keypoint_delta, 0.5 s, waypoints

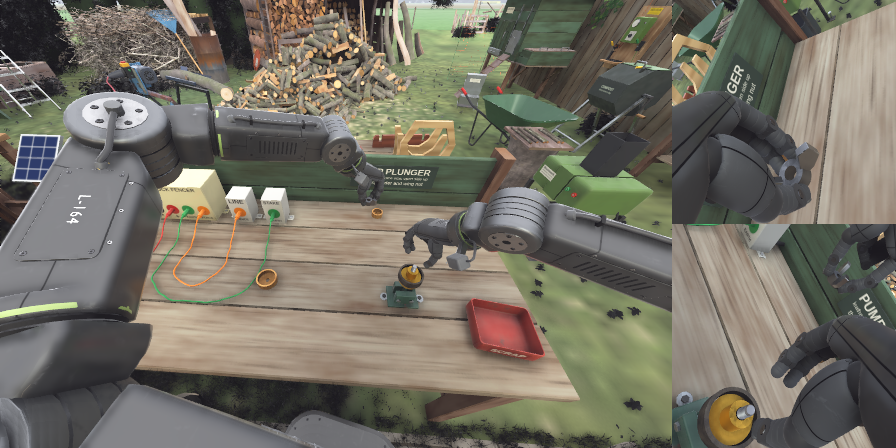R 177 385 293, 0 100 0, -52 0 85, 34, tips 13 16 105, 20 62 105, 5 63 105, -8 34 56, -18 33 50. L 83 359 450, 0 100 0, -81 0 -58, 14, tips 13 -24 104, 20 -51 105, 5 -50 105, -9 -36 48, -19 -35 44. Base. Camera 571, 0 70 71, 100 0 0

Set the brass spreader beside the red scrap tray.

R500520500497499504502499496t500500500i500500500m500499500r501500500l500500499 L500500500512500508489500492t501490497i499505498m500504498r500499499l501500499 B500500500
